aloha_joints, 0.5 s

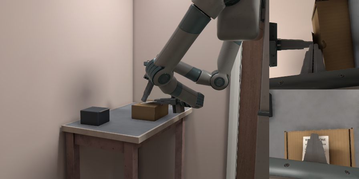R joints 12 6 -17 106 11 -92 32, 585 -126 99, 37 16 -92, -15 -96 -23, 0. L joints 40 3 -120 86 -45 -92 27, 498 -117 97, 96 -24 -14, -14 0 -99, 0. Torso joints 919. Base. Camera -190 1446 392, 47 -87 -13, -88 -47 0
[0.697, 0.046, -2.102, 1.502, -0.780, -1.613, 0.463, 0.00, 0.204, 0.097, -0.300, 1.851, 0.195, -1.599, 0.553, 0.00, 0.919, 0.000, 0.000, 0.000]

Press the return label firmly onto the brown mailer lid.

[0.696, 0.047, -2.101, 1.502, -0.781, -1.613, 0.467, 0.00, 0.200, 0.097, -0.300, 1.844, 0.194, -1.587, 0.551, 0.01, 0.919, 0.000, 0.000, 0.000]
